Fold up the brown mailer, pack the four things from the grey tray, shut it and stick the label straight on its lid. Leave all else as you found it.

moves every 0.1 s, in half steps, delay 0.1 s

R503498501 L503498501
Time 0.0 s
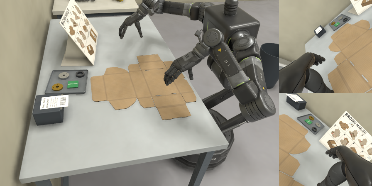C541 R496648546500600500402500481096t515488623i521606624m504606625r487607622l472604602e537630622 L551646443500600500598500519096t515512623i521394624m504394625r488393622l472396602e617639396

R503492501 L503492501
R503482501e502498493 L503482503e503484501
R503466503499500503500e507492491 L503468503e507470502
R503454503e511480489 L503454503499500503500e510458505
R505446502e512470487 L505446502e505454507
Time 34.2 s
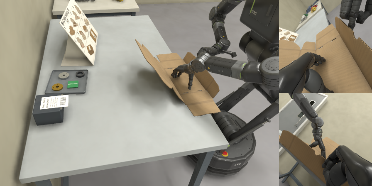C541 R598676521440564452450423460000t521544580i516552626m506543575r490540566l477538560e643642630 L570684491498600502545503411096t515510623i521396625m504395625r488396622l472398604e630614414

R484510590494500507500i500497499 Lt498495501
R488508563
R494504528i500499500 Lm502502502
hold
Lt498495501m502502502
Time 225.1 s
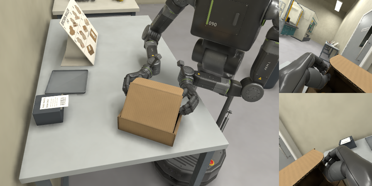C541 R501659431497529404404472494000t519543622i520560626m502552624r488551622l472553609e526649555 L550660412438530428433528569000t518459623i521441625m505447625r488449621l472447609e638660446

R503504497t497511496i500492498m501494497 L497498497t493483492i499510497m500512493
R499502498t499500500i499500500m500501500e486492503 L499498496t491487495i500507498m500511494
R497500499t500499500i499501500r500501500l500501500 Lt491490496i500505499m500510495
Rt500498500i500501500m500502500r500502500l500502500 Lt492492497i500504499
R503498507t500498500i500501500m500502500r500503500l500503500 L499498498t494493497i500503499m499509495
R511494522t499497500i500502499m500503500r500504500l500504500 Lt495494497i500502499
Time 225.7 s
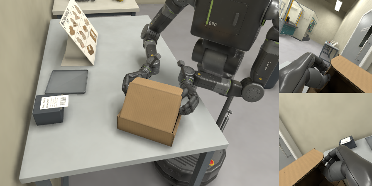C541 R501659431499529404404472493003t519541623i520563626m502554625r488553621l472555609e524648556 L550660412437530428434528570001t516460623i521441625m505447626r488449621l472447609e639660446

R515488537t498494501i500503499m500508501r500508500l499509500 Lt495495498m500509495
R515486550t497493501m501507500r500509500l500507500 Lt496495498m501509495
R496480551t497494501i501502499m501505500l500506500 Lt496495498i500501500
R467472541t498496501i501500499m501502500e486466542 Lm501508496
R452466525504496505500t499492501i501505500m501506501r500507500l500507500e470462529 Lt497495498
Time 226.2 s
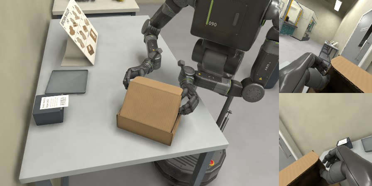C541 R502656441499530405404472492016t516534624i520567625m503562625r488562621l472563609e525644566 L550660412436529429434528570001t515460623i521441625m504448625r488449621l472447609e639660446

R456466513511492513500t499487500i500510500m501512500r500510500l500511500
R470466501521484522500t500483500i500515500m500514500r500514500l500515500 Lt497497499m500506498
R485466489528478528500t500482500i500517500m500517500r500512501l500517500 Lt497495498m500506497
R497466482532476533500t500482500i500517500m500517500r500515501l500518499 Lm500507497
R501466480535474536500t500482500i500515500m500518500r500517500l500516497
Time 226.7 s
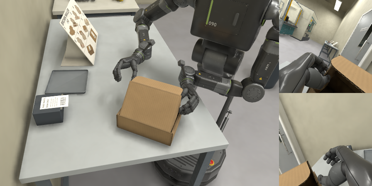C541 R494648445504542409410462479050t515515624i521582625m504578625r488577622l472581609e511630570 L550660412436530429434528570002t515461624i521441625m504448625r488449621l472447609e639660446

R502466482536474537500i500510500r500516499
R501466480536472537500i500504500m500507500
R503468480535472536500
R501468480535472536500i500499500
R505470481536476533500
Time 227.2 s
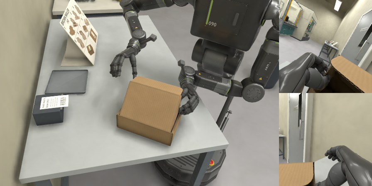C541 R494641441505568427433448447085t515497624i521597625m504596625r488597622l472597606e493609564 L550660412436530429434528570002t515461624i521441625m504449625r488449621l472447609e639660446

R514474475539478528500
R528482468541480518500
R544492459546484508500
R559500453552486501500
R568506450557488497500 Lt498494498m500506496
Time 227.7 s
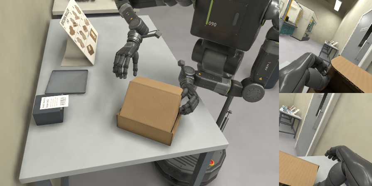C541 R499637435501589455455460420084t515497624i521597625m504596625r488597621l472597606e485604552 L550660412436530429434528570002t515461624i521441625m504449625r488449621l472447609e639660446

R572506448559490496500
R572508448559490496500e501514332
R568508450556490495500e514498338
R567508450554492496500
R552506463542494499500
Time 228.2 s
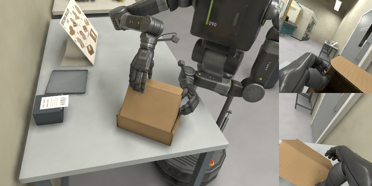C541 R516640425506600503463505407085t515497624i521597625m504596625r488597621l472597606e484610513 L550660412436530429434528570001t515461623i521441625m504449624r488449621l472447609e639660446

R529502480
R507500497506500500500
R501498502
hold
hold
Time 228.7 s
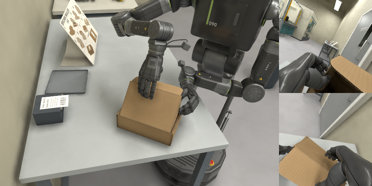C541 R522641421507597522465523409085t515497624i521597625m504596625r488597621l472597606e488609498 L550660412436530429434528570001t515461623i521441625m504449624r488449621l472447609e639660446

hold
R501512513491504504500t500504500i500495500m500496500r500496500l501497501 Lt500491497m501507497
R501522525485506506500t500505500i500494500m500495500r500495500l501496502 Lt500489496i500503499m501506497
R501520523t500505500m500495500r500495500 Lt500497499i500501500m500502499
R502508510494502502500t500505500i500497500m500499500 Lt499501500i500499500m499500500l500499500
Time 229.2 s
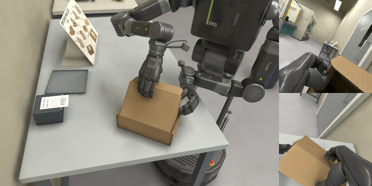C541 R522644424505599516462516409076t515501624i521592625m504592625r488593621l472594607e487611502 L550660412436530429434528570001t516461623i521441625m504449624r488449621l472447609e639660446

Rt500508501i500496501m500498500r500494500l500495501 Lt499502500i500498500m500499500r500498500l500498500
R502500499 Lt500503500i500498500m500498500r500497500l500497500
Rt500507500i500495500m500497500r500495500l499497500 Lt500503500i500497500m500497500r500497500l500497500
Rt500504500 Lt500504500i500496500m500496500r500496500l500496500
Rt500502500r500498500l499502499 Lm500496499
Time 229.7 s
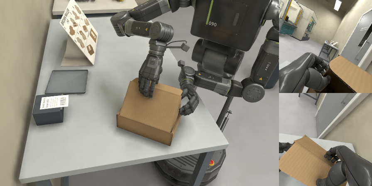C541 R522644424505599514462515409066t515509625i521589626m504590625r488586621l473584611e487612504 L550660412436530429435528570008t515464623i521438625m503446624r488446621l472444609e639660446

Rm500498500r500497500l499501499 Li500499500m500496500r500496500l500496500
Rt500500499l499501498 Lt500502501i500501500m500494501r500494500l500493500
Rt500499499 L503498501t500502501i500502500r500494501
Ri500498500m500499500 L508494514
Rt500498500 L516490530t500501500
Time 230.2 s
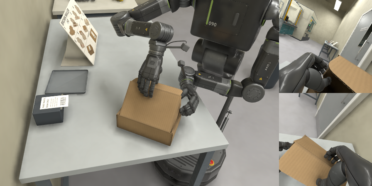C541 R522644424505599514462515409066t515508624i521588625m504589625r488583621l472584609e487612504 L550660412436530429435528570015t515468624i521437625m504438625r488438621l472435609e639660446

Ri500499500l500501500 L524488546
L533486545e527512541
L543490522504504499500l501500500e547510527
Rt500499500 L551494493507508495500
L543496473512518493500
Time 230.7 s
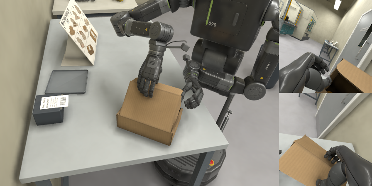C541 R522644424505599514462515409067t515507624i521588625m504589625r488583621l472585609e487612504 L557658420435532431436527572016t515469624i521438625m504438625r488437622l472435609e645662452

L526496468519528488500
L511496468526536484500
L505494468530540482500
L501494470530542482500e547476432
L500494468530542482500e541470424
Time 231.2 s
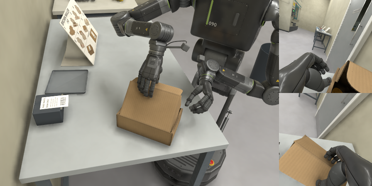C541 R522644424505599514462515409068t515506624i521588625m504589625r488583621l472585609e487612504 L561658413425551458461517591016t515469624i521438625m504438625r488437622l473435609e660659442

L500496468530540482500e536464422
L499496470528538483500
L500496483517526489500
hold
L501498502502502499500
